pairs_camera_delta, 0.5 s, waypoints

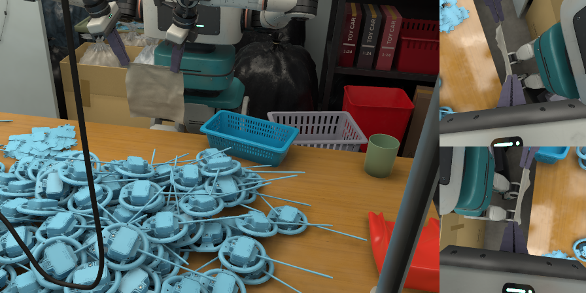R -296 -268 1471, 28 71 64, -20 70 -69, 2. L -136 -242 1438, -21 63 75, 33 -68 66, 2. Camera 749, 3 -86 -52

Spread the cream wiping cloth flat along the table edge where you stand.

R: position x=-13 y=+76 z=-30 rotation rx=-0.4 ry=-4.5 rz=-2.1 grip=-2 | L: position x=-9 y=+69 z=-19 rotation rx=-0.4 ry=-4.5 rz=-3.1 grip=-2
